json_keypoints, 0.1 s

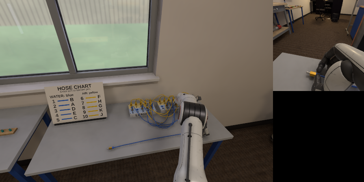R 536 -461 8, -4 -52 -85, -100 7 0, 0, tips 25 51 155, 27 78 157, 9 62 97, -14 57 86, -30 57 78. Base. Camera 30 139 775, 82 -15 -56, -18 -98 0
{"arm": {"points": [541.0, -398.4, 110.6, 546.3, -461.6, 8.3, 526.3, -460.1, 8.3], "thumb": [24.9, 51.1, 155.1], "index": [27.2, 78.3, 156.9], "middle": [9.3, 61.7, 96.8], "ring": [-13.8, 57.5, 86.2], "little": [-29.6, 56.8, 77.8]}, "base": [0.0, 0.0, 0.000]}

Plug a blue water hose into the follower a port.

{"arm": {"points": [540.9, -398.8, 122.5, 546.2, -462.0, 20.2, 526.2, -460.5, 20.2], "thumb": [27.5, 72.7, 143.0], "index": [30.4, 57.3, 143.9], "middle": [9.3, 61.7, 92.8], "ring": [-13.7, 58.5, 82.1], "little": [-29.6, 57.8, 74.8]}, "base": [0.1, 0.0, 0.000]}
